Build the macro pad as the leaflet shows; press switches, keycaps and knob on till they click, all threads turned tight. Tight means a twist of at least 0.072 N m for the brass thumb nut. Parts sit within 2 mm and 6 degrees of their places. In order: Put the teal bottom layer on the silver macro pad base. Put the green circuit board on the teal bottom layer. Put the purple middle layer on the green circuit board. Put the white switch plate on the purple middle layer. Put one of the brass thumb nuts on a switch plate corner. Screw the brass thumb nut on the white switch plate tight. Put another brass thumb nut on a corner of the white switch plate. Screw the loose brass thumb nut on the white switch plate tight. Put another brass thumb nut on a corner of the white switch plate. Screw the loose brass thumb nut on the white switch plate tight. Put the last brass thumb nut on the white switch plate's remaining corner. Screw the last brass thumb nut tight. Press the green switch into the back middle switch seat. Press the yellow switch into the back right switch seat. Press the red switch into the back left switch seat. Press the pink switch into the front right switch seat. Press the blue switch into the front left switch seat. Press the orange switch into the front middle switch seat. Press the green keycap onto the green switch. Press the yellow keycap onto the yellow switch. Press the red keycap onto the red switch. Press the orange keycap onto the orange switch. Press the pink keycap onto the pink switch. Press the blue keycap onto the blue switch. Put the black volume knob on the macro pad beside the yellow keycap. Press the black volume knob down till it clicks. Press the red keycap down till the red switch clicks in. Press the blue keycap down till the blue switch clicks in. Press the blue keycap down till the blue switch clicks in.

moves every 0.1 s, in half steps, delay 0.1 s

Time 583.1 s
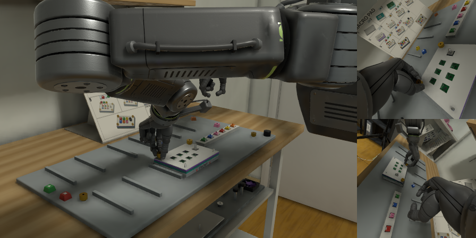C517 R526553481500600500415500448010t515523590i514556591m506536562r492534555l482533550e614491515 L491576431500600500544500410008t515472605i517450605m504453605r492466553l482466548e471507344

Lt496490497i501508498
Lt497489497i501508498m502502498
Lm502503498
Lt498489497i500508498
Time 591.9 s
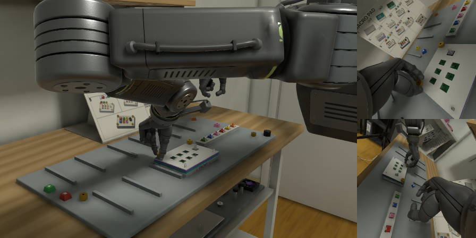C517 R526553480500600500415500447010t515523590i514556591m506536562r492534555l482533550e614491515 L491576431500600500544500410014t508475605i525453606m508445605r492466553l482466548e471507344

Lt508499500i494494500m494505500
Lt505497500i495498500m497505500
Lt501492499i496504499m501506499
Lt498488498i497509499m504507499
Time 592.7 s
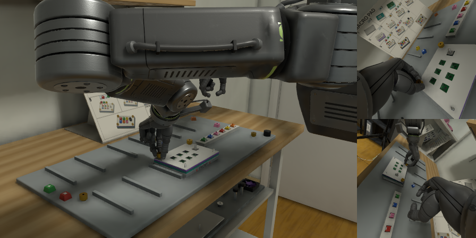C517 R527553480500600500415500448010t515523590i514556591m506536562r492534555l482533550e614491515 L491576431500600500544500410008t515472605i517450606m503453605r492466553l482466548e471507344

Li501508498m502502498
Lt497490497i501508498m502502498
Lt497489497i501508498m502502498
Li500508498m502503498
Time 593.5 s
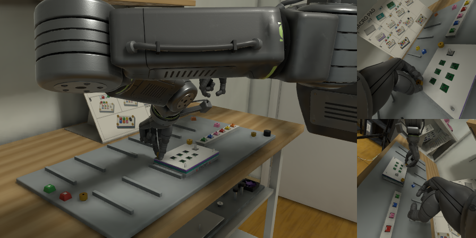C517 R527553480500600500415500447010t515523590i514556591m506536562r492534555l482533550e614491515 L491576431500600500544500410008t509472605i521454606m509449605r492466553l482466548e471507344

Lt499504500m498496500
Lt503503500i500495500m495499500
Lt507501500i496494500m493502500
Lt509500500i494494500m493505500
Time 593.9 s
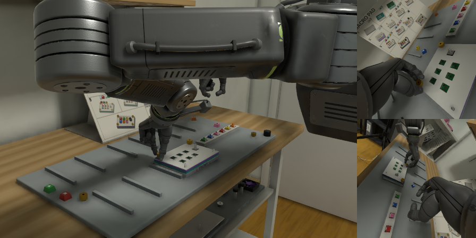C517 R526553480500600500415500447010t515523590i514556591m506536562r492534555l482533550e614491515 L491576431500600500544500410016t508477605i526452606m506445605r492466553l482466548e471507344

Lt507498500i495497500m496505500
Lt503494499i496502499m500506499
Lt499489498i497507499m503507498
Lt498487497i497509498m504507498
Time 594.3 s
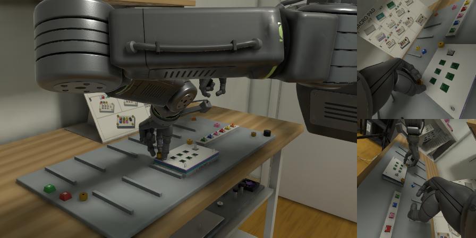C517 R526553480500600500415500447010t515523590i514556591m506536562r492534555l482533550e614491515 L491576431500600500544500410014t517475605i519447606m500450605r492466553l482466548e471507344

Lt495491498i499508498m503504499
Lm502502499
hold
Lt496490497i501507498m502502499
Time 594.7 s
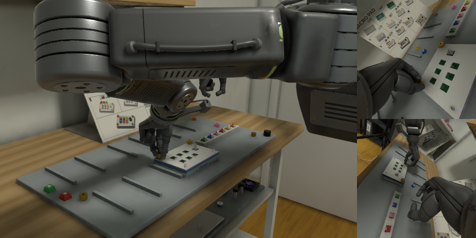C517 R526553480500600500415500448010t515523590i514556591m506536562r492534555l482533550e614491515 L491576431500600500544500410008t515472605i518450605m504453605r492466553l482466548e471507344

Li501508499
Lt497489497m502502499
Lt497489497i500508498m502503498
Lm502503498
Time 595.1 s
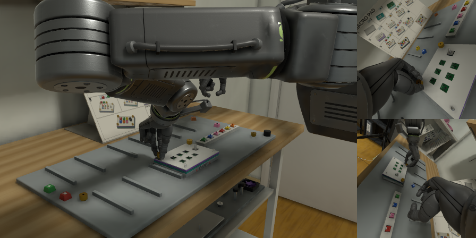C517 R527553480500600500415500448010t515523590i514556591m506536562r492534555l482533550e614491515 L491576431500600500544500410008t512472605i520452606m506451606r492466553l482466548e471507344

Li499508498
Lt499501500i502500500m501498500
Lt499504500i505498500m499495500
Lt499505500i505497500m498495500
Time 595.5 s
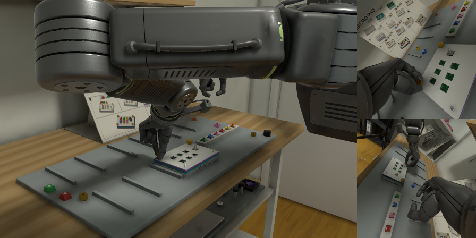C517 R527553480500600500415500448010t515523590i514556591m506536562r492534555l482533550e614491515 L491576431500600500544500410008t509472605i522455606m509449605r492466553l482466548e471507344

Lt502504500i502496500m496497500
Lt506502500i498494500m494501500
Lt509500500i494494500m493504500
Lt508499500i494495500m495505500
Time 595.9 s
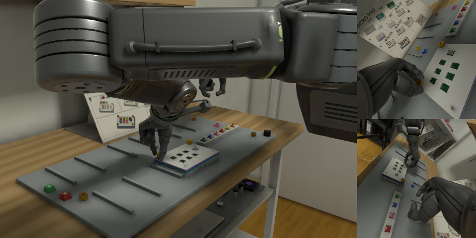C517 R526553480500600500415500447010t515523590i514556591m506536562r492534555l482533550e614491515 L491576431500600500544500410017t510477605i525450606m505445605r492466553l482466548e471507344

Lt504496499i495500499m498506499
Lt500491498i497505499m502507498
Lt498487498i497509499m504508498
Lt495490498i498509499m503505499
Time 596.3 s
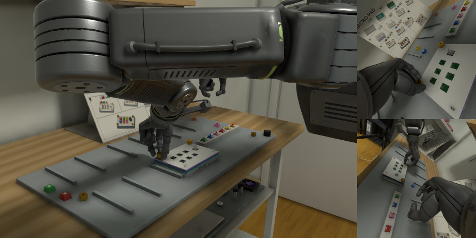C517 R526553480500600500415500447010t515523590i514556591m506536562r492534555l482533550e614491515 L491576431500600500544500410011t517473604i518448605m500452605r492466553l482466548e471507344

Lm502502499
Li500507497
Lt496491497i501508498m502502499
Lm502502499
